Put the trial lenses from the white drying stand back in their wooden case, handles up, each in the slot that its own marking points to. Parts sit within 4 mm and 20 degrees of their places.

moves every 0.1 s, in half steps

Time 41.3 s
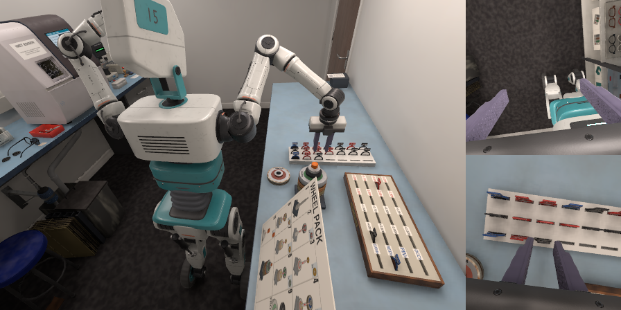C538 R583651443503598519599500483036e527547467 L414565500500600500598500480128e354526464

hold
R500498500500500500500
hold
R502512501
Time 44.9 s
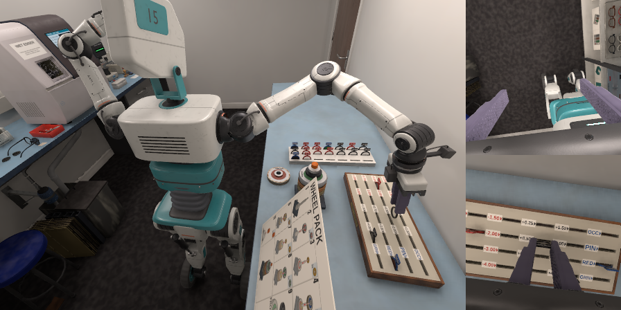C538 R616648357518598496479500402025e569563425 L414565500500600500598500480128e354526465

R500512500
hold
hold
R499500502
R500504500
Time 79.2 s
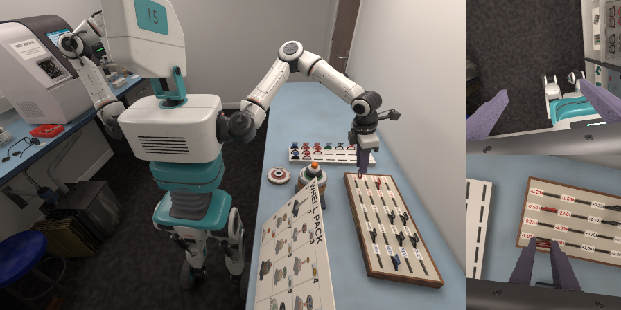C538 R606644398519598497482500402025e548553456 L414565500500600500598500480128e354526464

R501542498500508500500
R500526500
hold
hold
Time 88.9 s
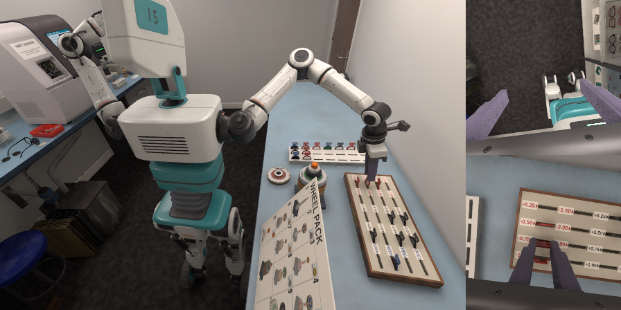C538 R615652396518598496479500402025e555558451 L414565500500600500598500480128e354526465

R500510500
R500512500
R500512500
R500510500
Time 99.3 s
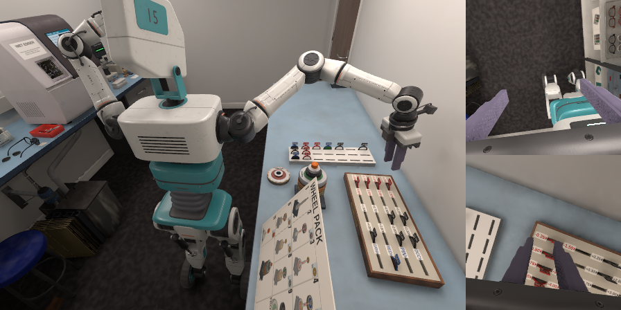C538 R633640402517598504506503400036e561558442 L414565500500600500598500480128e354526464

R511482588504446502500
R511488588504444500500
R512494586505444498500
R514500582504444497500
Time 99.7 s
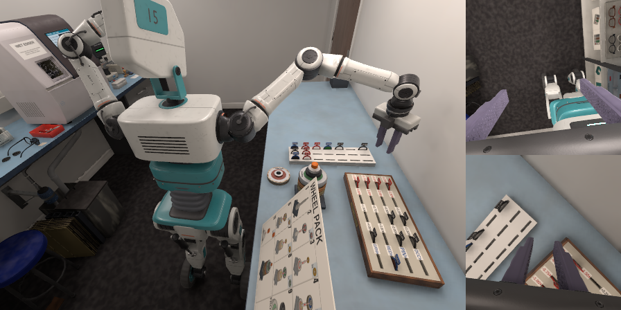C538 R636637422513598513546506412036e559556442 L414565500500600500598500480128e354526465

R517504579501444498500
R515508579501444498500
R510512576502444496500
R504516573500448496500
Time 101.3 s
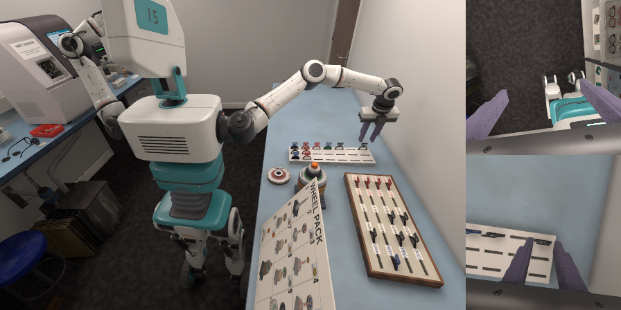C538 R638652454503598519599500483036e563566445 L414565500500600500598500480128e354526465

R500518500
R500534500
R500532500
R500522500500500500464
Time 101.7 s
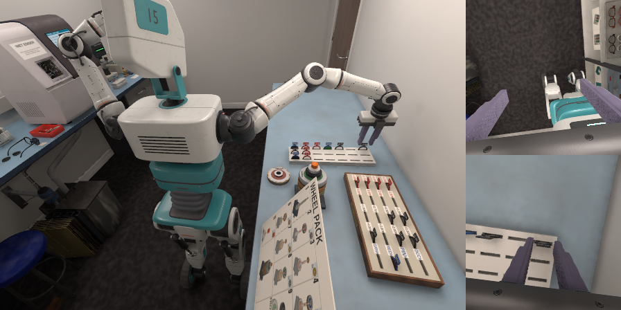C538 R638657454503598519599500483036e564569445 L414565500500600500598500480128e354526465

R498510499
hold
R500500500
R500496500
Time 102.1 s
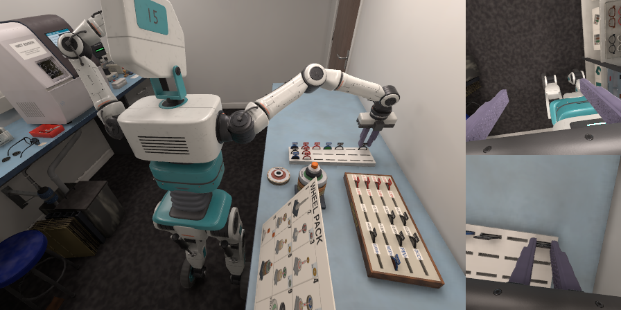C538 R638659454503598519599500483025e564570446 L414565500500600500598500480128e354526464

R500476500
R501452498
R497428496501504498500
R494416490503512499500
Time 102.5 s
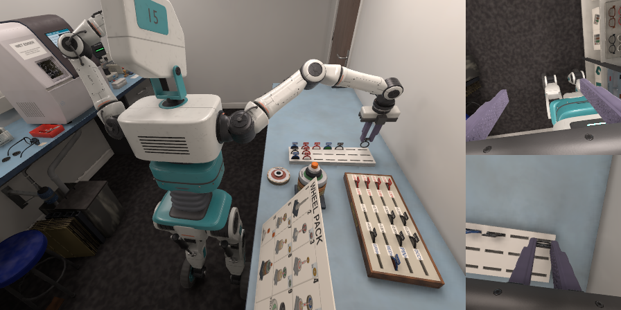C538 R638649453504598519598500482025e562564446 L414565500500600500598500480128e354526465

R483422467504522497500
R469436440506528496500
R461452424506532496500e455428492
R459466416504536495500
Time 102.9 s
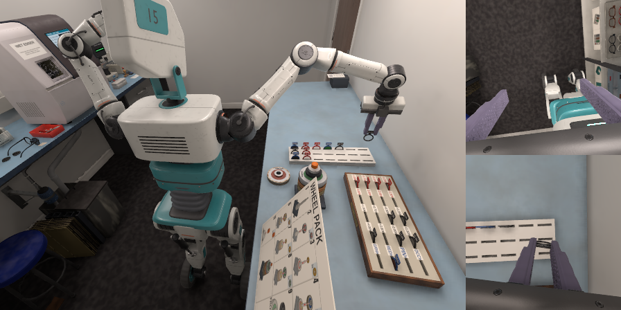C538 R632634442511597522593498462025e554549445 L414565500500600500598500480128e354526465

R456478412502538496500
R455484409500540500500
R459488407497542501500
R459494405496544503500
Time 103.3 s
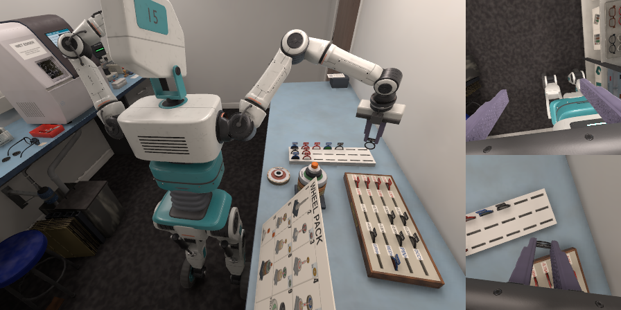C538 R622630422520596519577497436025e547541444 L414565500500600500598500480128e354526465

R460498403497546505500e495492493
R460502403497548507500e503496490
R461506401497548507500
R461508401497548507500
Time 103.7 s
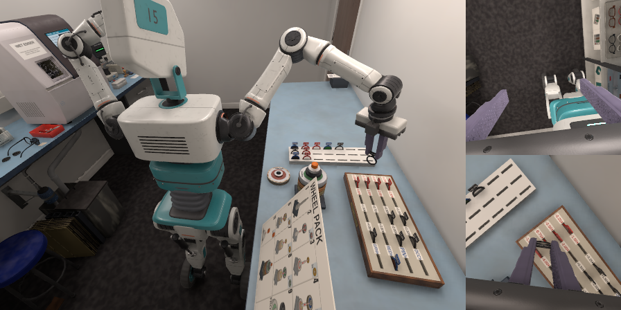C538 R614630400521597509548498413025e547540442 L414565500500600500598500480128e354526465

R461510401499548506500
R463512402500548504500
R462516404500548504500
R463520407501546503500e528512465
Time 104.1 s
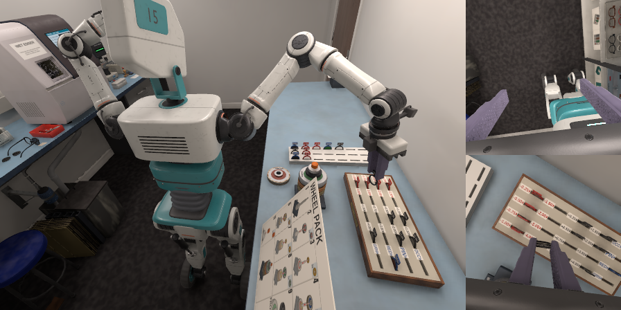C538 R605633378519598502513500401025e553543437 L414565500500600500598500480128e354526465

R466532415500542500500e528514460
R471544426500538500500e528520465
R482552451500530500500e526522475
R490554475498522499500e521520484
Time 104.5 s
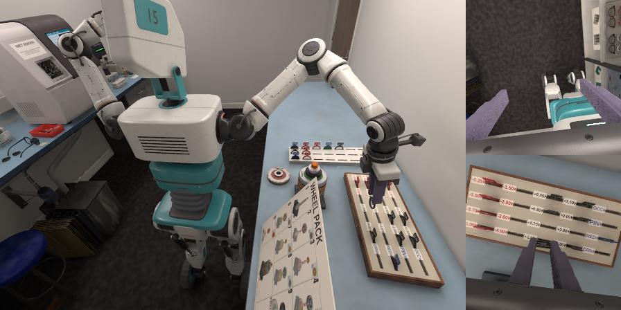C538 R599642362519598498484501401025e560547428 L414565500500600500598500480128e354526465

R496548489497512501500e513516491
R499538497
R500522500500500500500
hold
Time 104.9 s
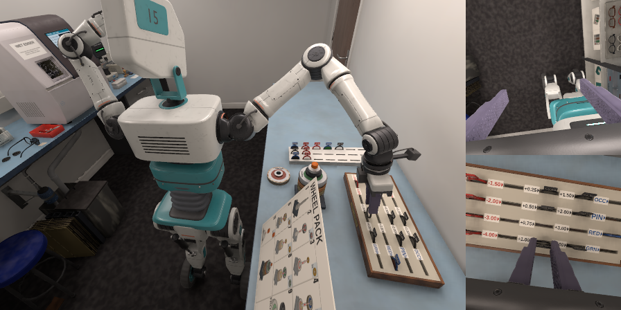C538 R598650361518598496479500402025e562550427 L414565500500600500598500480128e354526464

R499500502
hold
hold
R499504502
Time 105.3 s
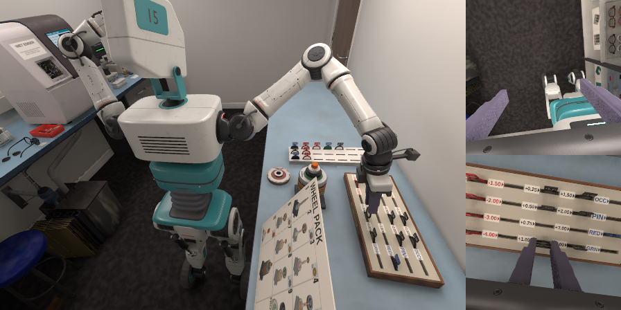C538 R598650361518598496479500402025e562550427 L414565500500600500598500480128e354526464

R498508504
R499510502
R500510500
R500510500
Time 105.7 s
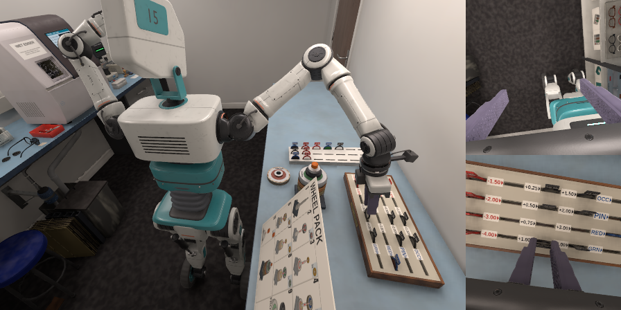C538 R598652361518598496479500402025e562550426 L414565500500600500598500480128e354526464

R500512500
R500512500
R500512500
R500510500
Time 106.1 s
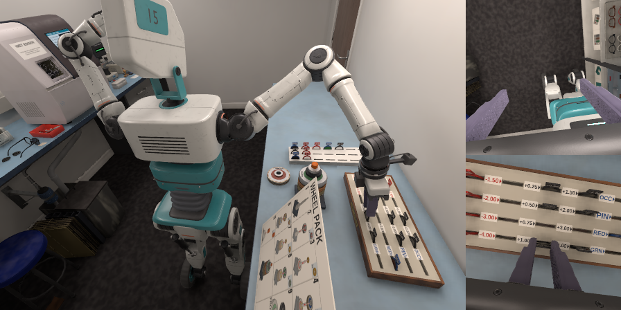C538 R598655361518598496479500402025e563551426 L414565500500600500598500480128e354526464

R500510500
R500510500
R500510500
hold
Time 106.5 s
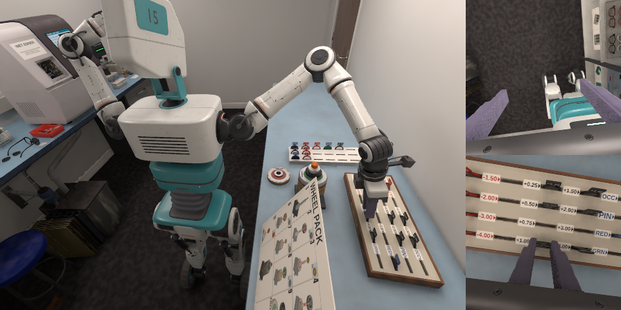C538 R598657361518598496479500402025e563552425 L414565500500600500598500480128e354526464

hold
hold
R500500500500500500511
hold
hold
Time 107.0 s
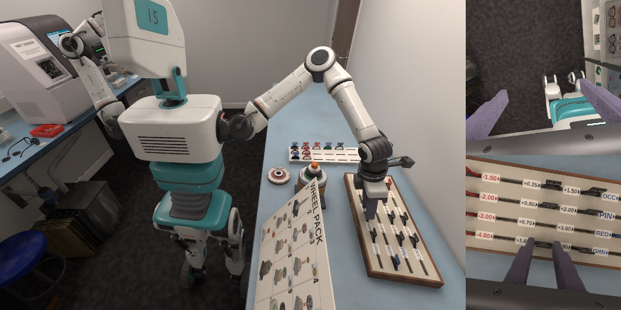C538 R598657361519598496479500402036e564552425 L414565500500600500598500480128e354526464

hold
R500490500
R500466500
R498446508501492503500
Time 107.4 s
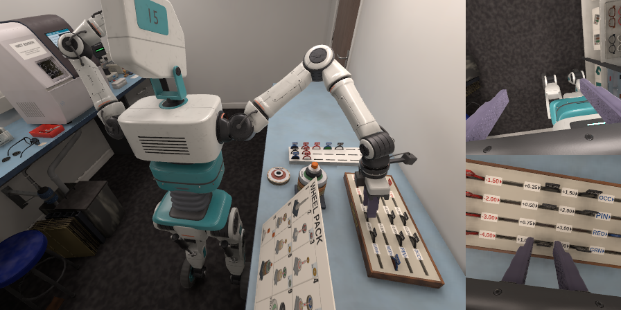C538 R598652362518598496480500402036e563551426 L414565500500600500598500480128e354526464

R494438526503480508500
R492442545505470513500
R489458568506462516500
R485474586506456519500
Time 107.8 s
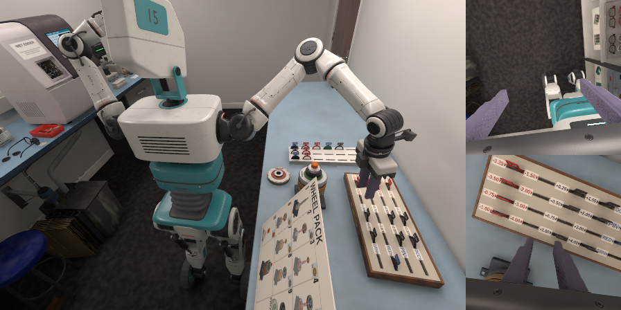C538 R596641374508600503505502400036e558547433 L414565500500600500598500480128e354526464

R482484598505450522500e471486542
R479494599503448521500e470488543
R476500600504448520500e469494545
R474506599502446519500e468498547
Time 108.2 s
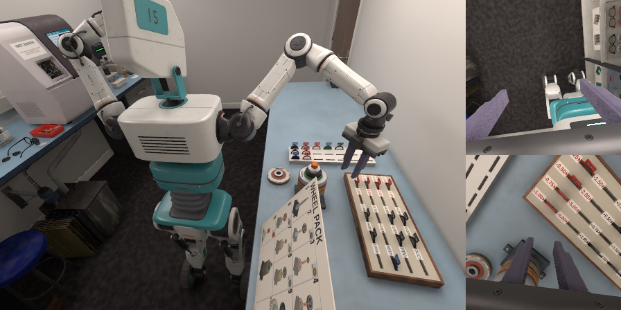C538 R591640396491599504543508410036e551545443 L414565500500600500598500480128e354526464

R473508596501446516500e463498549
R471508592498448513500e458498551
R468508593497448510500e447498554
R466506593495450506500e437498556
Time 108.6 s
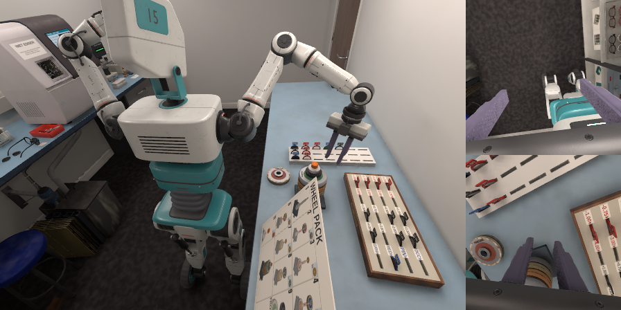C538 R584642417482598496575511434036e540544455 L414565500500600500598500480128e354526464

R462504588495452502500
R461502585495454497500
R460504583494456495500
R461512577495460493500
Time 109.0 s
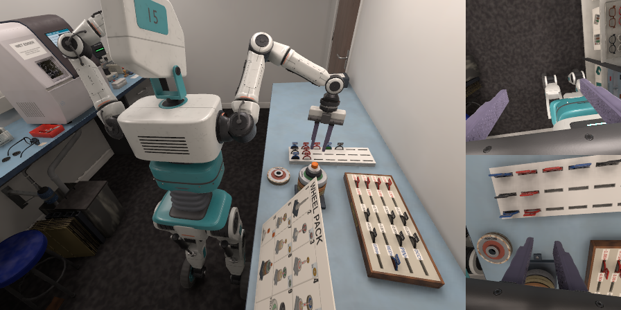C538 R575643435488598485593506464036e521545467 L414565500500600500598500480128e354526464

R467526564497468492500e430506526
R476534544498474495500e455506516
R488538525498480495500e477510511
R495534511500486496500
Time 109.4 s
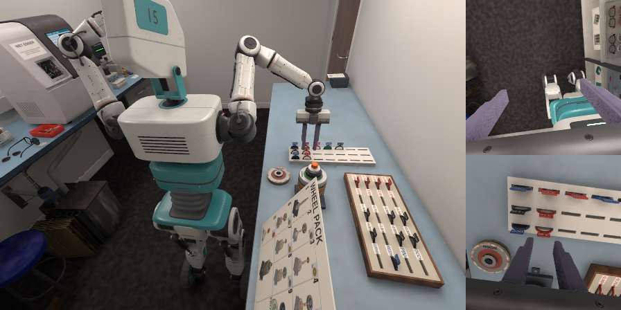C538 R571651444496598481598500482036e510547472 L414565500500600500598500480128e354526464

R498518504
hold
hold
hold
R501516503
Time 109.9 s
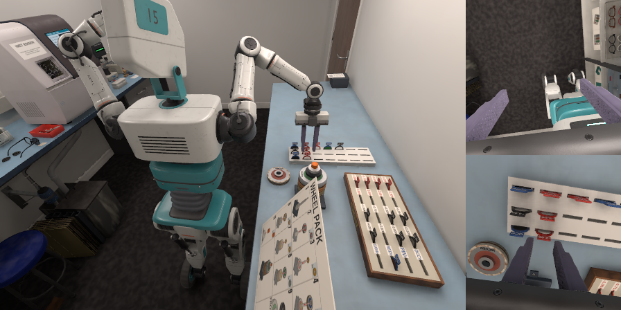C538 R570652444497598481599500484036e510547472 L414565500500600500598500480128e354526464

R501532503
R501532503
R499522502500500500464
R500510500
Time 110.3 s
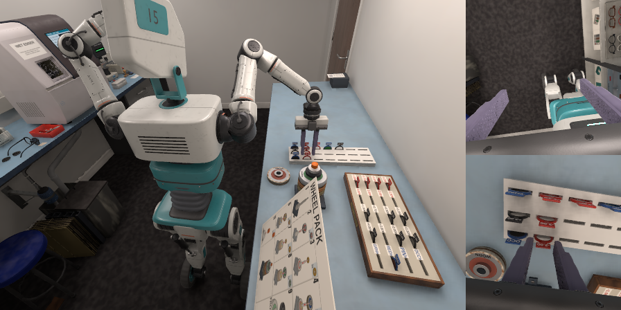C538 R571658445497598481599500484036e512550474 L414565500500600500598500480128e354526464

R498504499
hold
hold
hold
R500498500
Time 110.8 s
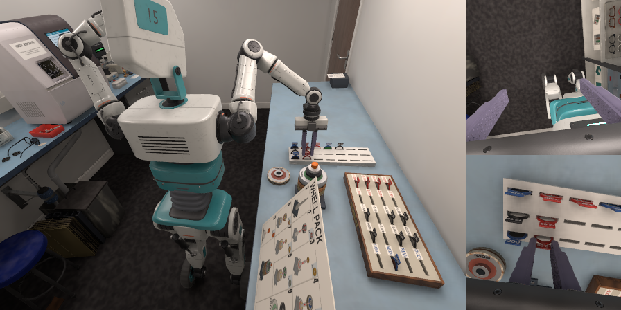C538 R571658445497598481599500484025e512550474 L414565500500600500598500480128e354526464

R500476500
R502452501
R503430499500506500500
R506420492500514500500e485470481
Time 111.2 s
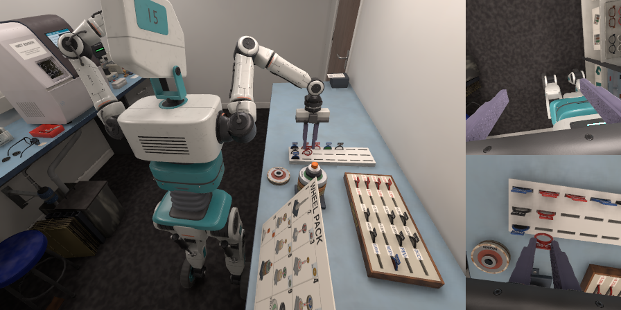C538 R571646444496598482598500480025e508547472 L414565500500600500598500480128e354526464

R522424473502524501500
R540434450502536501500
R552454434500542500500
R558472426500544500500
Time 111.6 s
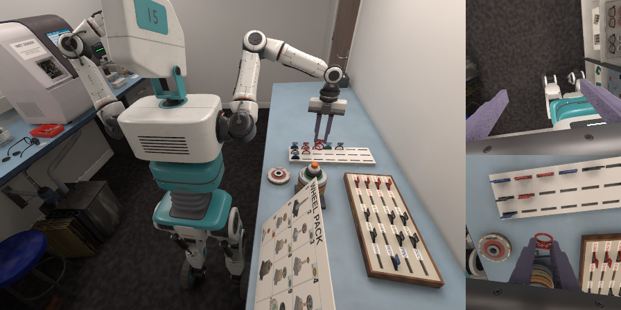C538 R580634433492598485589500454025e516543467 L414565500500600500598500480128e354526465

R559484420500546500500e587504467
R556490416498550499500e585508461
R554496415496552498500e583516462
R555500418496552498500
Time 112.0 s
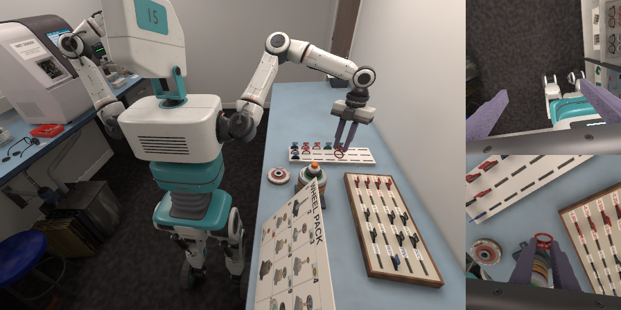C538 R593632415486598488565500424025e536545459 L414565500500600500598500480128e354526465

R557502419496552498500
R560502418496552498500
R561504421498552499500
R560506422498552499500
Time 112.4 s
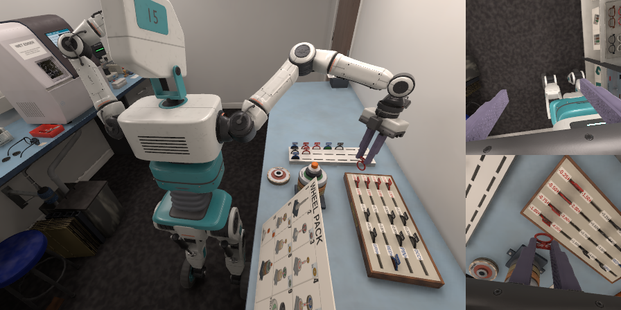C538 R606632397482598493529498404025e555552446 L414565500500600500598500480128e354526465

R557512423501550498500e564534413
R553516423501548498500e556534407
R546528429501544498500
R536542440501538498500
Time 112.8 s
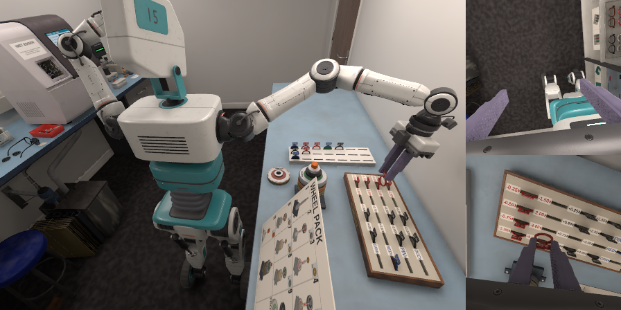C538 R617637380480598500493499400025e569562426 L414565500500600500598500480128e354526465

R525552461502530496500
R513554482502522496500
R505548494501512498500
R501538498
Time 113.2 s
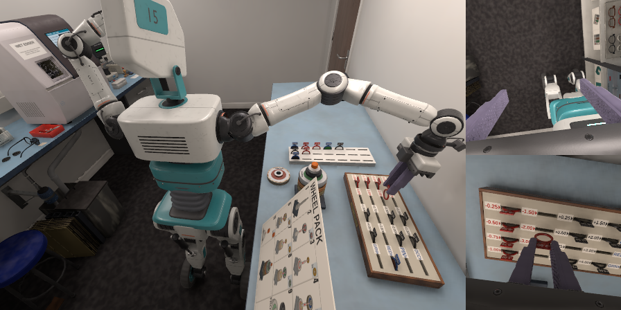C538 R619648376481598504479500402025e573569418 L414565500500600500598500480128e354526465

R502522501
hold
hold
hold
R500502500
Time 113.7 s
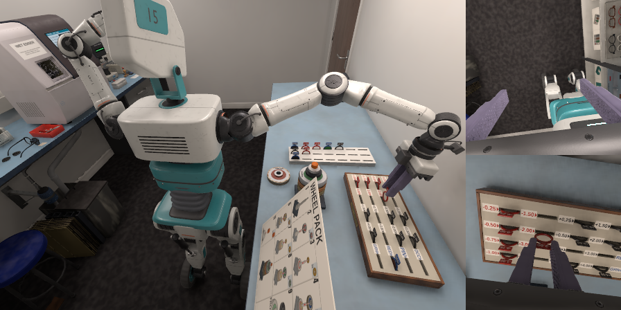C538 R619650376481598504479500402025e573570418 L414565500500600500598500480128e354526465

R499506497
R499510497500502500500
R501510498
R500510500
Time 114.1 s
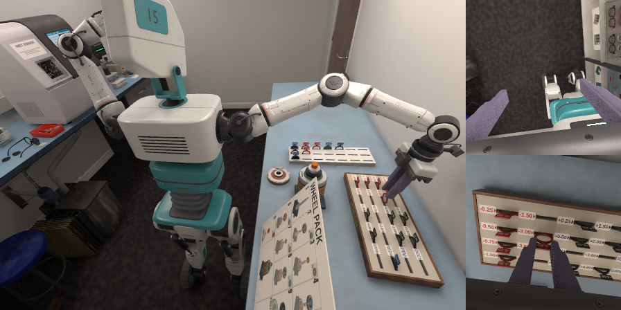C538 R619652376481598504478500402025e573570418 L414565500500600500598500480128e354526464

R500510500
R500512500
R500512500
R500510500
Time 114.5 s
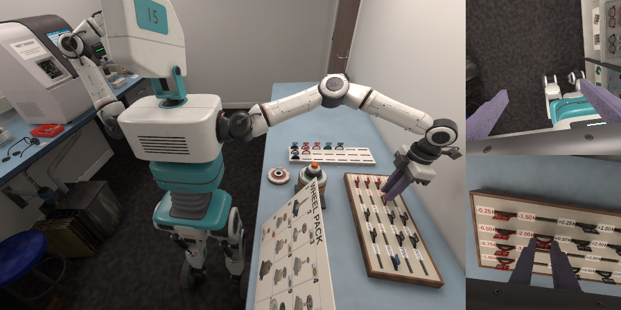C538 R619655376481598504478500402025e573571418 L414565500500600500598500480128e354526465

R500510500
R500512500
R500512500
hold
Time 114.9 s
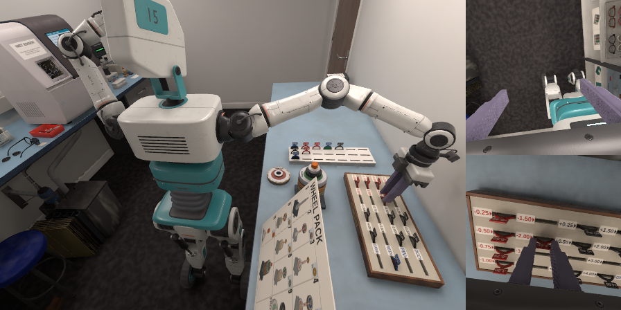C538 R619657376481598504478500402025e574572417 L414565500500600500598500480128e354526465

R500502500
hold
hold
R500500500500500500511
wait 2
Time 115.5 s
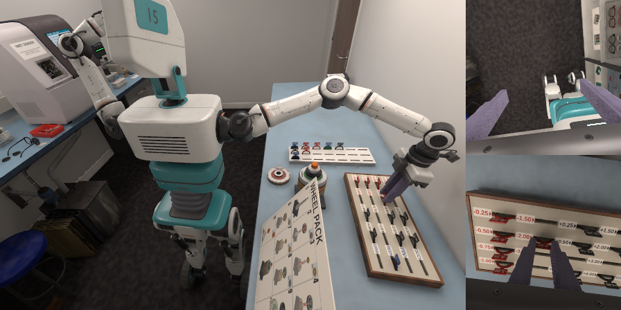C538 R619657376481598504478500402035e574572417 L414565500500600500598500480128e354526465

hold
R500490500500498500500
R500464500
R499444511500492500500
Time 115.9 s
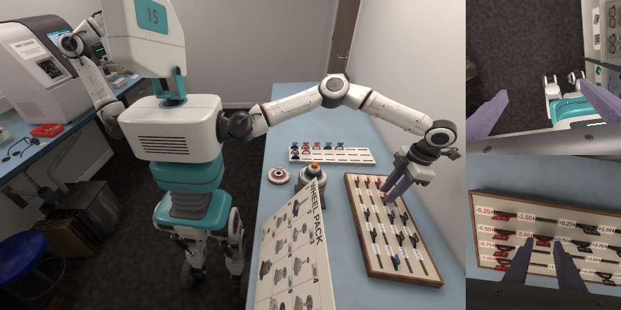C538 R619654376481598504479500402036e573571418 L414565500500600500598500480128e354526465

R497440539497478501500
R493450565496464500500e475456561
R492472585496458500500
R493488597498454499500
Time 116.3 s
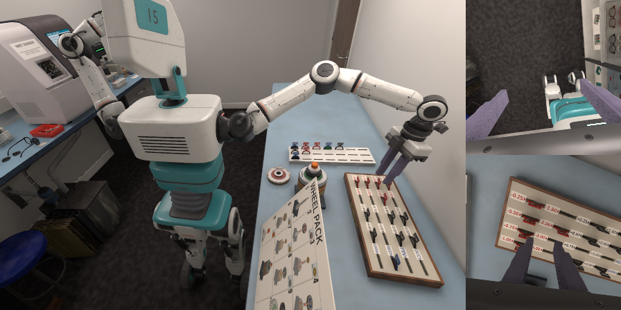C538 R618643389482598497503498400036e568563430 L414565500500600500598500480128e354526464

R496492600500450500500
R497492603503446499500
R497492603505444498500
R497492603507444499500e461476543
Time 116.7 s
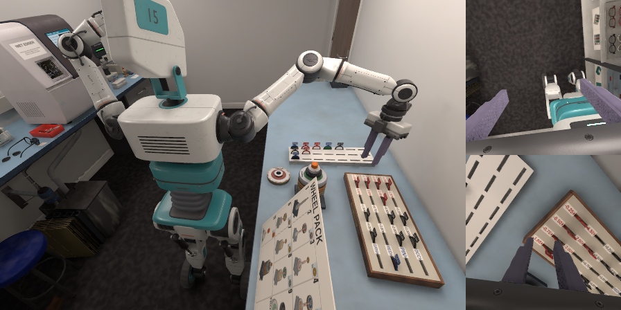C538 R617642412486599492543499410036e559558446 L414565500500600500598500480128e354526464

R495498602506442501500e465480536
R492504603506442501500e467488535
R491506602504442502500e468496538
R490506599501444503500e468500538
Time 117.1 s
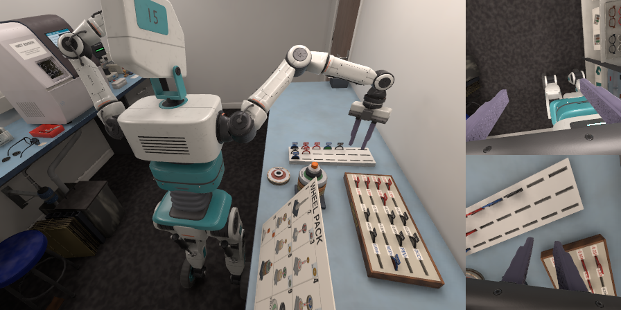C538 R616642434489599489578502438036e551555454 L414565500500600500598500480128e354526464

R488506594499448502500e468504538
R488510585497454501500e469510536
R489522573496462498500e475514533
R494534555496468498500
